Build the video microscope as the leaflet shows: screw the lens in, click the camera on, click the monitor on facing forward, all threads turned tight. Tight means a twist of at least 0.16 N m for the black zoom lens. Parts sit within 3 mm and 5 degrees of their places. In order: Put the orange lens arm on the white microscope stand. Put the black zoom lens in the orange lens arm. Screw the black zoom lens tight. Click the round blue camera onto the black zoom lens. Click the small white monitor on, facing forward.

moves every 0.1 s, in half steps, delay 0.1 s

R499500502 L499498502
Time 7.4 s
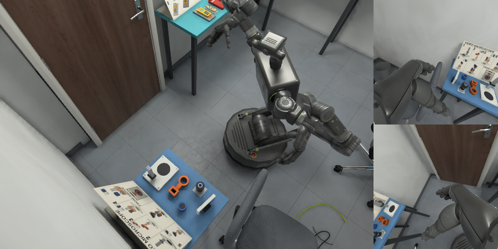C561 R536731491480561424418532548096t515488623i521606624m504606625r487607622l472604602e560733583 L592745355426567499502503600096t515512623i521394624m504394625r487393622l472396602e681771373

R501496503 L499494502
R503486503e495494496 L501486503e506488502
R503476503e494486494 L503478503e512476502
R503468503499500502500e495476496 L505468504499500502500e515464501
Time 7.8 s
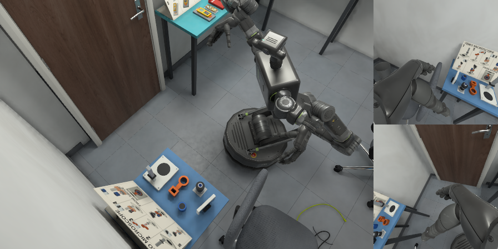C561 R537728491480561424418532548096t515488623i521606624m504606625r487607622l472604602e559731582 L592742355426567499502503600096t515512623i521394624m504394625r487393622l472396602e682769373

R503460503e499470496 L503460503e513456498
R501454503e502464494 L501452503e510448497
R499448502e503462492 L499446502e508442496
R497450501e506460494 L497448501e508442496
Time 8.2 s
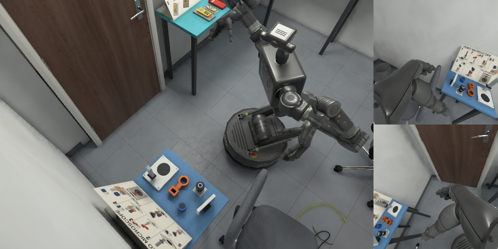C561 R538718491479561424418531548096t515488623i521606624m504606625r487607622l472604602e560724580 L593732355426567499502503600096t515512623i521394624m504394625r487393622l472396602e684757373

R497456503e507462498 L497456503e508450496
R499464504e506466500 L499462504e508456496
R499462504e506466500 L499460504e508456496
R497462503e506466500 L497460503e506456496
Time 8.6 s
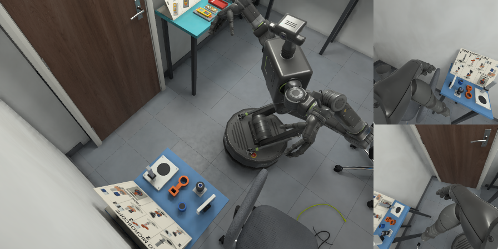C561 R538709491479561424418531548096t515488623i521606624m504606625r487607622l472604602e561716580 L594723355426567499502503600096t515512623i521394624m504394625r487393622l472396602e686747372

R496464501e506466500 L497462501e506456496
R496466501e504466499 L497462501e506458496
R497460503e505464498 L495458502e506454496
R497460503e504464499 L495460502e504454495
